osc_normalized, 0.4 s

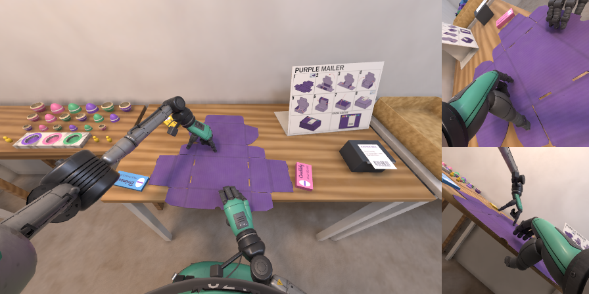R 348 5 1, 64 25 -73, 68 26 69, 56, tips 15 11 124, 21 82 126, 4 82 125, -12 83 122, -27 82 111. L 570 113 23, 0 12 -99, 1 99 12, 71, tips 15 12 123, 15 -105 124, 6 -43 74, -10 -40 66, -21 -39 60. Base. Head 3 43. Camera 121 5 549, 66 4 -75, 5 -100 0

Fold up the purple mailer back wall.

[0.045, -0.001, 0.000, 0.009, -0.031, -0.036, -0.17, 0.000, 0.000, 0.000, 0.000, 0.000, 0.000, 0.000, 0.000, 0.000, 0.000, 0.000, 0.000, 0.000, 0.000, 0.000, 0.004, -0.003, -0.045, 0.000, 0.000, 0.000, -0.49, 0.000, 0.000, 0.000, 0.000, 0.000, 0.000, 0.000, 0.000, 0.000, 0.000, 0.000, 0.000, 0.000, 0.000, 0.000, 0.000, 0.000, 0.000, 0.000, 0.000]
